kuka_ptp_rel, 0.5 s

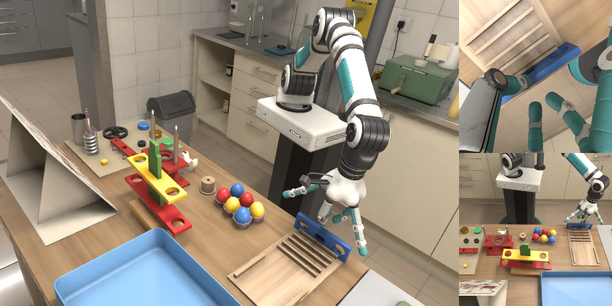R joints -57 40 75 -4 70 -132, 414 514 96, 2 -10 -99, -98 -18 0, 26, tips 0 -21 146, 111 -36 131, 13 17 147, -13 17 147, -113 -37 129. Torso joints 629. Base. Camera 1022 882 657, -52 -68 -52, -83 56 9

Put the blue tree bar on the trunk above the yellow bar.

PTP_REL {A1 0.14, A2 1.60, A3 0.80, A4 0.09, A5 -2.23, A6 1.25}
GRIP(26.7)
